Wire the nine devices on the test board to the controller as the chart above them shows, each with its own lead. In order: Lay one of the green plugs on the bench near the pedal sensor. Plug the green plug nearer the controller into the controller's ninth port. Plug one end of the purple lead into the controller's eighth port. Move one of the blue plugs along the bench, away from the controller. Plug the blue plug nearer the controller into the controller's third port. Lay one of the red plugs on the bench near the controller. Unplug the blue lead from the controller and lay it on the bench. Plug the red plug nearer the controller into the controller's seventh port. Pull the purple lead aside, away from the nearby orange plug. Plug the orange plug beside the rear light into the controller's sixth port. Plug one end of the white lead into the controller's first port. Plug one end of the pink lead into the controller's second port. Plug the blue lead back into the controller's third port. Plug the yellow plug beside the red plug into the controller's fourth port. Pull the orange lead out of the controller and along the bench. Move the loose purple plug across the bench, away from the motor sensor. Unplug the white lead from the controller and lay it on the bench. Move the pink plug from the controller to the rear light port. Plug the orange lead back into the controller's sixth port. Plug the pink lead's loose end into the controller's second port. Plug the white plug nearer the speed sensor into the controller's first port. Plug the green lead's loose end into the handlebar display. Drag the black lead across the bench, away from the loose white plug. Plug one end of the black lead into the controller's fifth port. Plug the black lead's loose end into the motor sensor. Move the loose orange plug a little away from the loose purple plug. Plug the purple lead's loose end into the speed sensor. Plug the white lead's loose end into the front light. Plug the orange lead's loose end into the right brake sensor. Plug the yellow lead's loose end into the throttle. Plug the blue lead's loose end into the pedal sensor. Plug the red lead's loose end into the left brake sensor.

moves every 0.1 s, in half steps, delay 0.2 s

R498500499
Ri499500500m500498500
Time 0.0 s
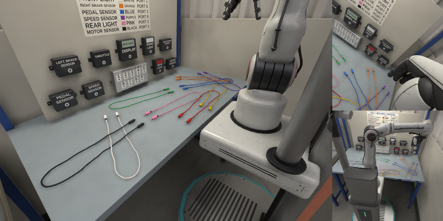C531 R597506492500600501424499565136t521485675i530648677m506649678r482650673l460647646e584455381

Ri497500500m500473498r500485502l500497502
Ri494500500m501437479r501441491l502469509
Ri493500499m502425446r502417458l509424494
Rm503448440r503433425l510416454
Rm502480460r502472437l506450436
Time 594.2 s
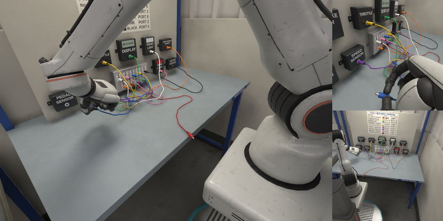C531 R428584393457586527553500585000t525552655i529578658m510565588r486562578l468560571e525472334

hold
hold
hold
hold
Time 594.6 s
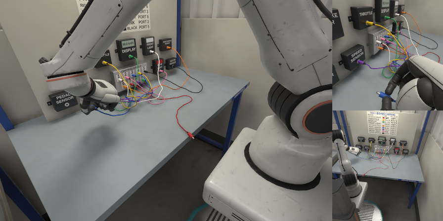C531 R428584393457586527553500585000t525551655i526578657m510565589r486561579l469560571e525472334

hold
hold
hold
hold
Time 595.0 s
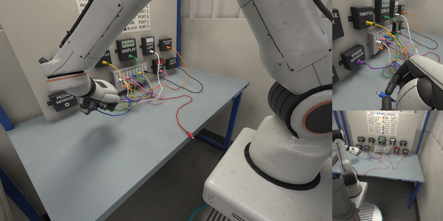C531 R428584393457586527553500585000t525551655i526578657m510565589r486561579l469560571e525472334

hold
hold
hold
hold
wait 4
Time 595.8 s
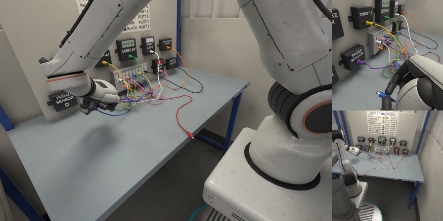C531 R428584393457586527553500585000t525551655i526578657m510565589r486561579l469560571e525472334

R492500501499502502500
R479502502498504503500
R470504503495504504500
R466504505492504504500t502512494i502489494r499500500
R462506507492504504500t502511495i502490495
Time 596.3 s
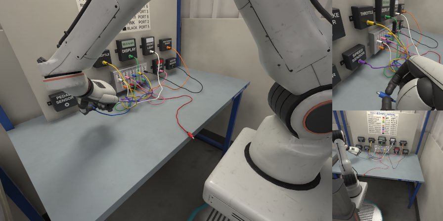C531 R425585393456586527554501584000t525551655i526578657m510565589r486561579l469560571e523473334

R458508509494504505500t502513494i502489494
R459508512494504505500t503515492i503487492
R459508514491506506500t503517491i503485491
R460508520491506506500t503519490i503483489
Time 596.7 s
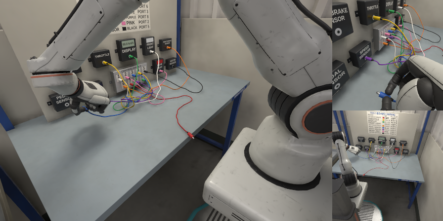C531 R416587394455586524557507582000t525551655i526578657m510565589r485561579l468560572e517478336

R459510522492504507500t504520489i504481488
R460508523492504507500
R465506524494504505500t503520489
R466504525494504505500
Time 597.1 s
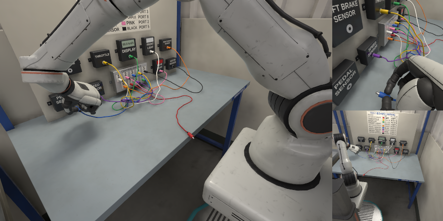C531 R405590399453586520561515578000t525552655i527578657m510565589r485561579l468560572e509487340

R470504523494504505500
R476502519494504505500
R482502517495502504500
R492500511
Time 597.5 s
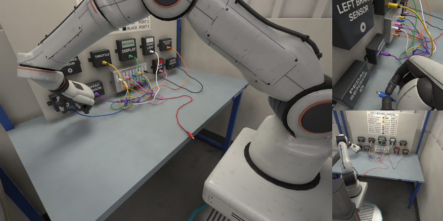C531 R398591403451586518563520575000t525552655i526578657m510565589r485561579l468560572e505493342

hold
Rt503516491i503485491m500500499
Rt502512494i502489494m500500498r500501499l500501499
Rt502509495i502491495m500500499
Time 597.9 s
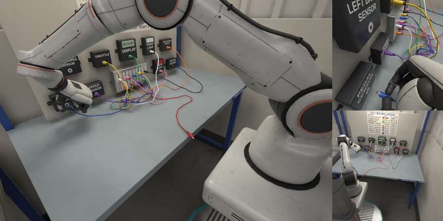C531 R395592405450585516563523574000t525552655i526578657m510565589r485561579l468560572e504496344

R498496503497500498500l501500500
R492494507493498492500
R494494508493496490500
R494494508492496491500t502511495m500499501r500499501
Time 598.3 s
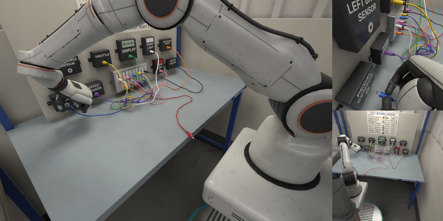C531 R395591406451586516563523574000t525551655i526578657m510565588r485562578l468560571e503497344

R494494508492496491500t502510495
R494494508492496491500t502511495l501500501
R492494507492498491500t502510495
R492494507492498491500
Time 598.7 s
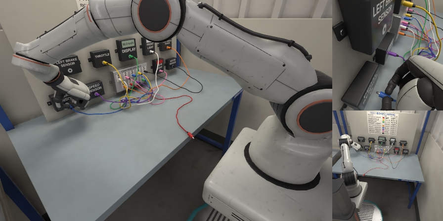C531 R393591407457590509563522575000t525551655i526578657m510564588r486561579l469560571e500503347

R495496506
R497498508t502512494i502489494
R495498506t502511495i501490495
R496498505t502510495i501491495
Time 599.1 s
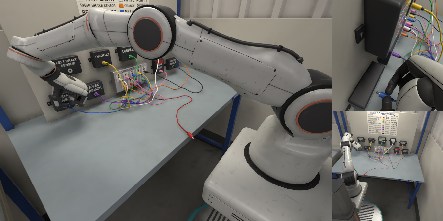C531 R392590408463593503563523574000t525551655i526578657m510564589r486561579l469560572e497511349

R499496504
R499494504t502512494i502489494
Rt503514493i503487493
Rt503516492i503486492
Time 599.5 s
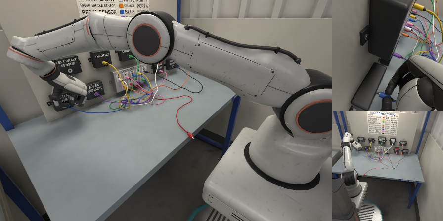C531 R391590409463593503563523574000t524551655i526578657m510564589r486561579l469560572e496514350

Rt504517491i503484490
Rt504519490i503482489
Rt504520489i502480487
R498496499
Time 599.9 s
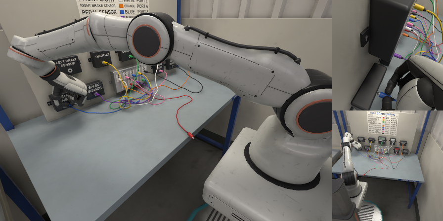C531 R391591409463593503563523574000t524552655i528578658m510564589r486561579l469560572e496514350

Ri504481488
hold
hold
hold
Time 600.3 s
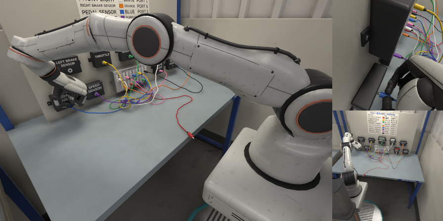C531 R391591409463593503563523574000t524552655i527578657m510564589r486561579l469560572e496514350

R502498501
hold
R499498502
R498498503
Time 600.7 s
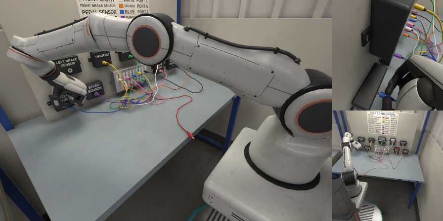C531 R390591409463593503563523574000t524552655i526578657m510564589r486561579l469560572e496514350

R496498505
R494496505
R494496505500500500500
R494496505500502500500
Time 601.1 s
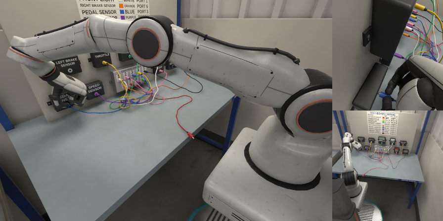C531 R390591409463593503563523574000t524552655i526578657m510564589r486561579l469560572e495516350

R492496507
R492496507t503519489
R494496505
R492494507500500500500
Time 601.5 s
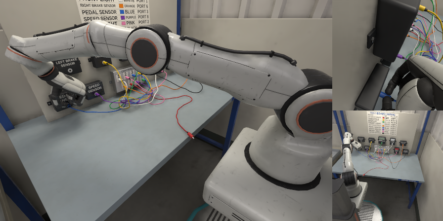C531 R389591410463593503564523573000t524552655i526578657m510564589r486561579l469560572e494521351

R492496507
R494496505
R498496503
R502496501
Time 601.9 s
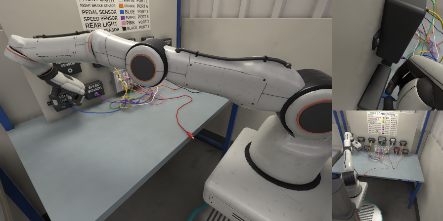C531 R388591410464593503565523573000t521553654i526579657m510564589r486561579l469560572e492529351

R506496499502496501500
R506496499
hold
hold
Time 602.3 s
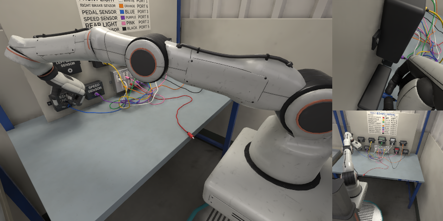C531 R388591411463593504564523573000t521553654i526579657m510564589r486561579l469560572e493523351

R504496498t505517491i503481488
Rt505514493i503484491
R504496498t503512494i501486492
R504494498t503510495i500488493
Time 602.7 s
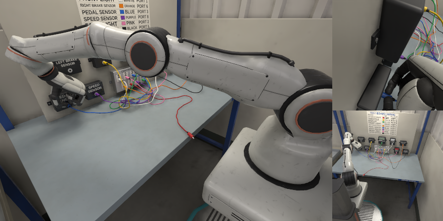C531 R389591410463593503564523574000t522553654i527579657m510564589r486561579l469560572e494521351

R504496498499498502500t503509495i501489494
R504496498i502490495
Rt502508496
Ri501491495
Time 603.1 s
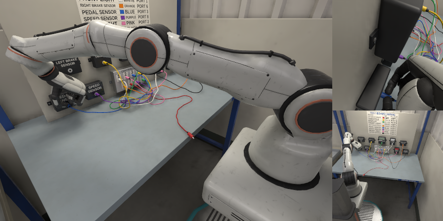C531 R389591410463593503563523574000t523552655i527578657m510564589r486561579l469560572e494519351

Rt501506497i500493496
Rt500502499i500498499
Rt500499500i501500500l500500501
Rt500499500i500501500l500500501
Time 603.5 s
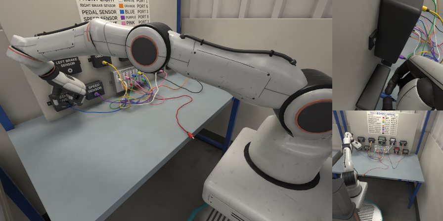C531 R389591410463593503563523574000t523552655i526578657m510564589r486561579l469560572e495519351

Rt500498500i500502500l501500500
Rt500497500i500503500l501500500
Rt501494500i500508500m500499503r500499502l501499501
Ri499508499m500499508r500500505l500499502
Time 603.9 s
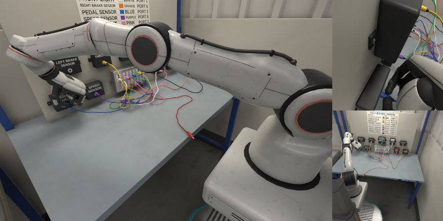C531 R389590410463593503563523574000t523551655i526580658m510564589r486561579l468560573e495519351

Rt501498500i498505499m499497510r500498505l501498504
Ri499501499m499499510r500497509l501497508
R506496499m499500508l501499505
R514480495501500498500m500500503r500501505l500500502
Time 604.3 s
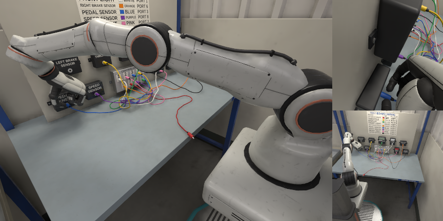C531 R389590410463593503563523574008t523545655i525588657m509562596r486560584l469558575e495519351

R523460490500498497500m500501503r500500503l501500502
R543436482494488491500l500500502
R564428481488478486500t501498500i500501500r500499502l500500502
R576436482482466481500m500500501l500500502
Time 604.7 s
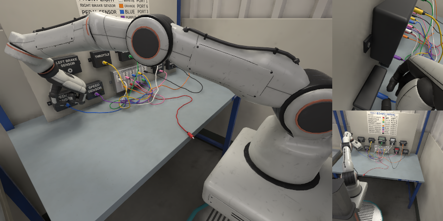C531 R391587409463593503563523574007t524546655i525588656m509561603r486558592l469557581e496513350

R578456483475454476500
R574474485472448474500
R575482486471444476500l501499501
R575488486470444480500
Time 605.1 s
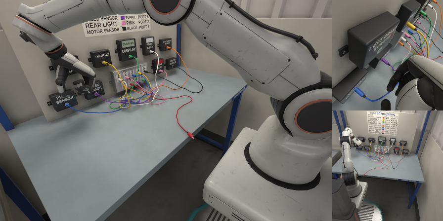C531 R406574404477596484546525585010t525544655i525589657m509562605r486557593l469556583e508493350

R575492486471444486500
R577496488471444488500
R577496488470444490500
R577498488470444493500
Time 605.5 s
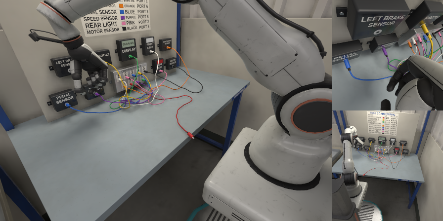C531 R423572399503591459512540591010t525544655i525589657m509562605r486557594l470555584e516484353

R578502486471444496500
R578502486471444498500
R578502486472444501500
R579504484471444506500
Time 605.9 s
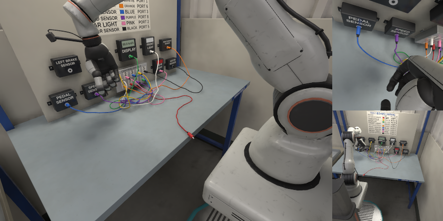C531 R443571395531579447473561575010t525544655i525589657m509562605r486557594l470555584e526477356

R582506484470444507500
R582506484469446512500
R583506482471446516500
R584508481473448520500
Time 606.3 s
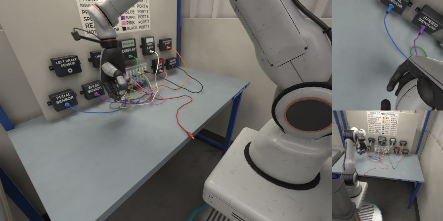C531 R459572392549571449447571547010t525544655i525589657m509562605r486557594l470555584e531474357

R584508481472448524500
R588510483474450528500
R589510482474454531500
R590510480478458533500
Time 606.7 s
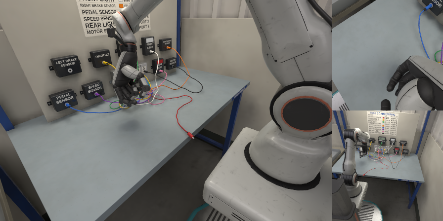C531 R478574388558569457425566505010t525544655i525589657m509562605r486557594l470555584e540469358

R589512482481460538500
R589514482483464542500
R586516482486470545500
R586518482491476546500
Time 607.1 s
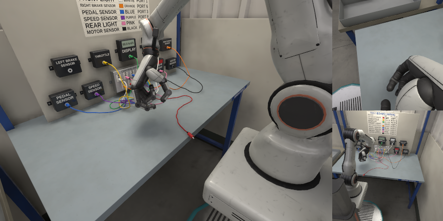C531 R499578384549580465414537465010t525544655i525589657m509562605r486557594l470555584e554463355

R588524483494482548500
R583536482497490548500
R578548483496496542500
R557562488489500524500
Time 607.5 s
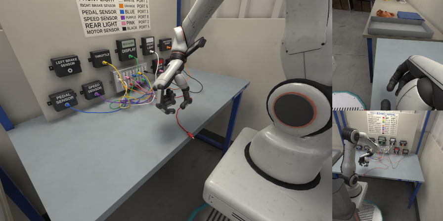C531 R513582381526591468414507450010t525544655i525589657m509562605r486557594l470555584e563460352

R532570494481502506500
R513558500482502497500
R504538501489500494500
R501516498
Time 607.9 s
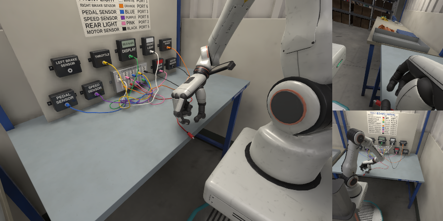C531 R525595378506592461414484451010t525544655i525589657m509562605r486557594l470555584e566463362

hold
R501498498500500500500
hold
hold
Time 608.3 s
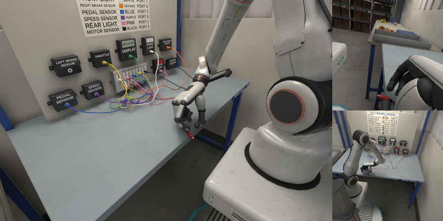C531 R525601378508589456414484452010t525544655i525589657m509562605r486557594l470555584e564467369

R494506498500500490500
R489514494500502480500
R486518492498502476500
R488516493498502479500
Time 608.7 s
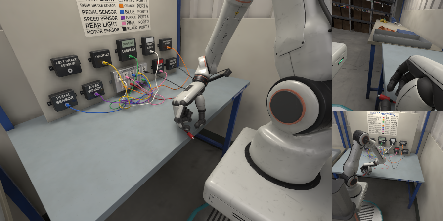C531 R525601378510589456414486452010t525544655i525589657m509562605r486557594l470555584e563467369

R492516497501500488500
R498514496
R500512497
R501510498
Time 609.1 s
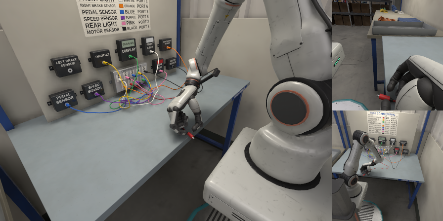C531 R523605377523586454412499453010t525544655i525589657m509562605r486557594l470555584e558469371

R500506500
R500504500
hold
R501500498i499500500
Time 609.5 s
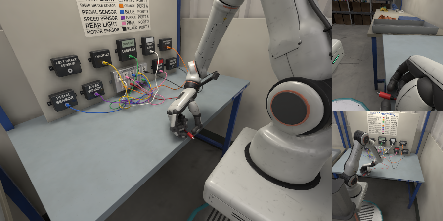C531 R523607377523586455412499452010t525544655i525589657m509562605r486557594l470555584e557470372

hold
hold
Rt500503500i500498501
Rt500505500i501496501
Ri501495500
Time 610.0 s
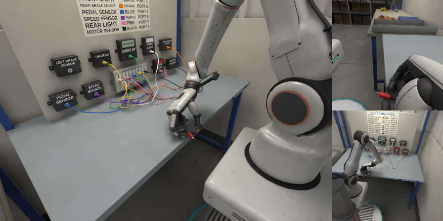C531 R523608377523586455412498453009t525544655i525589656m509562605r486557594l470555584e557470372

R501500498t499503500i500495500
Rt500502500i500495500
Rt500503500i500495500
Rt500503500i500495500
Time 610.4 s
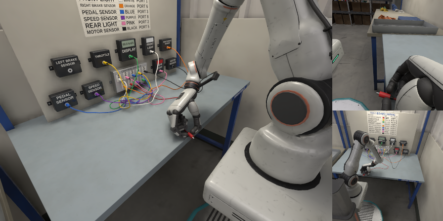C531 R522608377523586455412498453002t524549655i526584657m509562605r486557594l470555584e557470372

Rt500499500i500498500
Rt501506497i501494497m500500498r500500498l500500499
Rt502514493i503487493m500500496r500500496l501500496
Rt503519490i504483489m500500495r500500496l501501496
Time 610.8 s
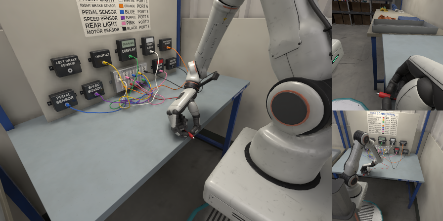C531 R522608377523586455412499453000t524550655i526580657m509561605r486557594l470555584e557470372

Rt502514493i502487492m500500495r500500496l501501496
Rt501511495i502490495m500500495r500500496l501501496
Rt501508497i502493497m500500496r500501496
Ri501493497m500500496r500501496l500501497
